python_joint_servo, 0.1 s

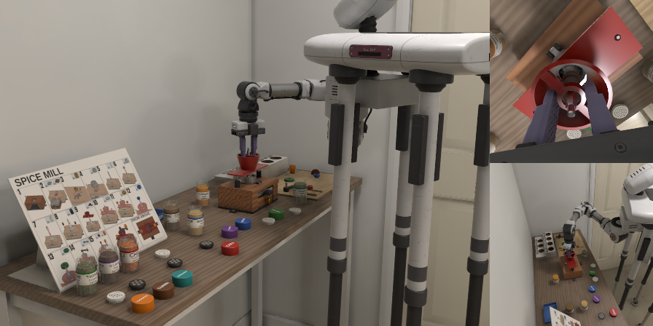R joints 49 102 -78 128 -73 91 -88, 587 111 183, 0 0 -100, -18 -98 0, 30. Torso joints 685. Base. Camera -942 1361 620, 76 -61 -23, -63 -78 0
arm.servo_j([0.847, 1.778, -1.366, 2.239, -1.283, 1.596, -1.539])
arm.gripper.move(0.030)
torso.move(0.685)
base.move(0.000, 0.000, 0.000)

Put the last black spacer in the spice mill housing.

arm.servo_j([0.846, 1.772, -1.378, 2.244, -1.295, 1.590, -1.538])
arm.gripper.move(0.000)
